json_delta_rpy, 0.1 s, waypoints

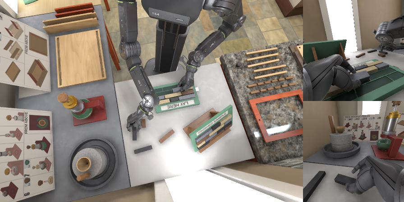R 649 -27 33, 64 20 -74, 34 -94 4, 19, tips 12 18 104, 13 62 106, 6 37 62, -8 34 55, -18 33 50. L 342 153 37, 54 -42 -73, -82 -46 -34, 9, tips 13 -24 105, 13 -53 105, 5 -38 53, -9 -36 47, -18 -35 43. Base. Camera 718 96 938, -27 -8 -96, -29 96 0

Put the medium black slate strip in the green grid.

{"right": {"position": {"x": 9.6, "y": 2.6, "z": -12.7}, "thumb": {"thumb_x": -0.1, "thumb_y": 0.1, "thumb_z": 0.0}, "index": {"index_x": -0.5, "index_y": 0.3, "index_z": 0.0}, "middle": {"middle_x": 0.0, "middle_y": -0.1, "middle_z": -0.9}, "ring": {"ring_x": 0.0, "ring_y": 0.0, "ring_z": -0.4}, "little": {"little_x": 0.2, "little_y": 0.0, "little_z": 0.1}}, "left": {"position": {"x": -0.4, "y": -1.3, "z": -5.7}, "rotation": {"roll": -0.7, "pitch": -0.4, "yaw": 0.0}, "grip": 0.00, "thumb": {"thumb_x": 1.4, "thumb_y": -12.6, "thumb_z": -3.6}, "index": {"index_x": 1.3, "index_y": 10.7, "index_z": -3.1}, "middle": {"middle_x": -0.1, "middle_y": 0.4, "middle_z": 0.8}, "ring": {"ring_x": -0.1, "ring_y": -0.2, "ring_z": -0.1}, "little": {"little_x": 0.6, "little_y": 0.9, "little_z": 0.9}}, "base": {"forward": 0.2, "left": -0.3, "turn_left": -0.1}}
